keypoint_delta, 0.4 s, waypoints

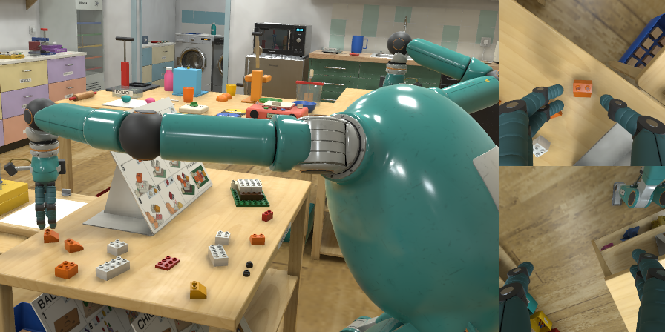R 449 307 1647, -1 100 0, -61 -1 -79, 126, tips 0 -75 146, 12 74 147, -12 74 147. L -431 472 1148, 0 100 0, -27 0 96, 48, tips 0 33 145, 12 -32 147, -12 -32 147. Base. Camera 1251, 1 28 96, 100 -5 0

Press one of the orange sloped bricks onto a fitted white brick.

R500500500 L500510500499501501500501501t500500500i500500500m500500500 B500500500
